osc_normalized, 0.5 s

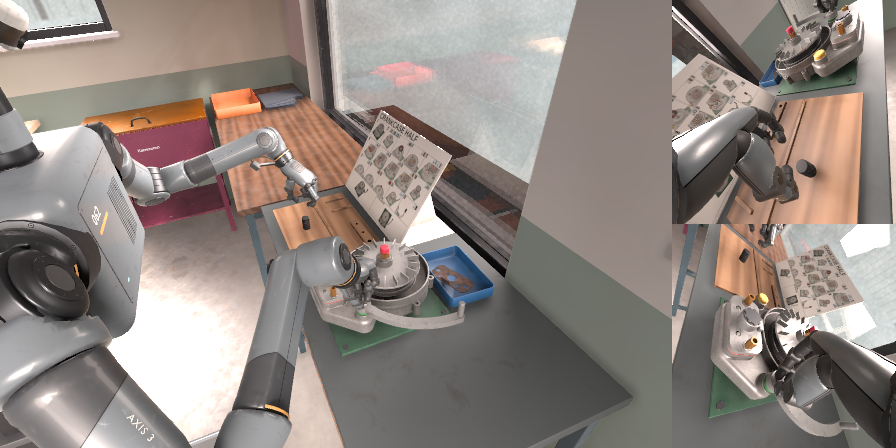R 505 -75 124, 15 -12 -98, 63 78 0, 3, tips 16 37 122, 24 55 123, 6 59 124, -13 41 64. L 511 384 102, -1 1 -100, -71 70 1, 20, tips 17 -21 107, 26 -71 109, 6 -44 75, -13 -40 67. Base. Camera 313 -575 702, 24 78 -58, 93 -35 -8

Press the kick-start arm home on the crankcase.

[0.002, -0.003, 0.063, 0.000, 0.000, 0.000, 0.65, 0.000, 0.000, 0.000, 0.004, 0.003, -0.002, 0.000, 0.000, 0.000, 0.000, 0.000, 0.000, 0.000, 0.000, 0.000, 0.000, 0.000, 0.000, 0.59, 0.000, 0.000, 0.000, 0.000, 0.000, 0.000, 0.000, 0.000, 0.000, 0.000, 0.000, 0.000, -0.001, 0.000, -0.001]
